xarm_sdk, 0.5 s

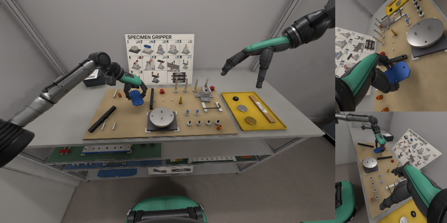R 478 -276 248, -25 24 -94, 70 71 0, 96, tips 15 -12 123, 21 106 124, 4 106 125, -13 107 122, -28 104 102. L 599 131 79, 5 8 -100, -37 93 6, 52, tips 15 -11 124, 24 -78 125, 6 -78 125, -10 -43 56, -22 -42 51. Base. Head -3 40. Camera 147 -4 456, 67 -4 -74, -5 -100 1
right.set_servo_cartesian([477.6, -275.9, 247.7, -179.7, -20.2, 135.3])
right.set_gripper_position(850)
right.move_thumb(15.0, -12.1, 123.0)
right.move_index(21.1, 105.7, 124.2)
right.move_middle(4.0, 106.4, 125.3)
right.move_ring(-12.5, 106.8, 121.6)
right.move_little(-28.2, 104.4, 102.2)
left.set_servo_cartesian([598.5, 131.0, 78.8, 176.7, 4.4, -158.4])
left.set_gripper_position(457)
left.move_thumb(15.2, -11.5, 124.3)
left.move_index(24.1, -78.0, 125.1)
left.move_middle(6.4, -78.2, 124.7)
left.move_ring(-10.1, -42.5, 55.8)
left.move_little(-22.0, -41.9, 50.9)
base.move(0.0, 0.0, 0.0)
head.move(-3.0, 39.9)

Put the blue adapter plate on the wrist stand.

right.set_servo_cartesian([477.4, -276.0, 247.7, -179.7, -20.1, 135.3])
right.move_thumb(14.9, -12.0, 123.1)
right.move_index(21.1, 105.6, 124.3)
right.move_middle(3.9, 106.3, 125.3)
right.move_ring(-12.6, 106.7, 121.6)
right.move_little(-28.2, 104.3, 102.2)
left.set_servo_cartesian([563.9, 93.8, 101.6, 178.0, 3.0, -139.0])
left.set_gripper_position(326)
left.move_thumb(16.1, -23.4, 123.3)
left.move_index(23.5, -70.9, 124.2)
left.move_middle(6.2, -73.1, 123.7)
left.move_ring(-10.6, -42.1, 55.9)
left.move_little(-21.6, -41.9, 50.8)
base.move(-0.1, 0.0, 0.0)
